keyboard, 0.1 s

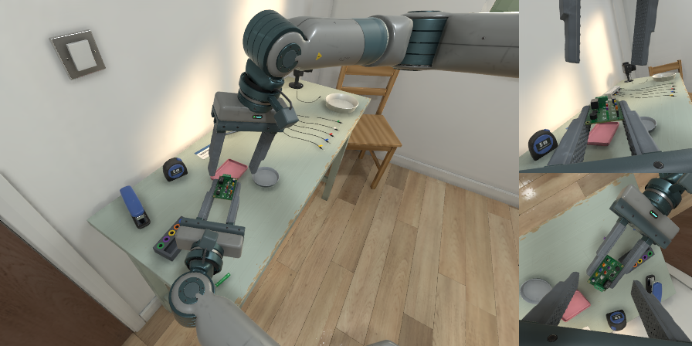R -45 356 389, -27 96 4, -91 -24 -35, 83. L -67 437 405, 12 1 99, 99 7 -12, 44. Camera 1390, 2 69 72, 100 -3 0

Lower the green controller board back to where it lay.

R> d3 f2 i2 q8 L> a1 i1 j6 x10
